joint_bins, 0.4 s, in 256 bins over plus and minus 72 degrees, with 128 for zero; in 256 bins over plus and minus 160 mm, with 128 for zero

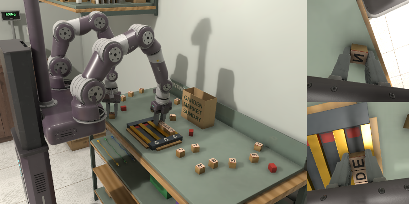R joints -8 36 26 94 27 24 74, 451 -90 860, 1 19 -98, 100 -1 1, 29. L joints -11 13 50 113 -4 4 70, 300 145 845, -1 1 -100, -82 57 1, 31. Torso joints 719. Base. Camera -264 -1144 1526, 50 77 -40, 84 -53 2

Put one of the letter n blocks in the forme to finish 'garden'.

128 128 128 128 128 128 128 119 128 129 128 128 128 128 128 52 128 128 128 128
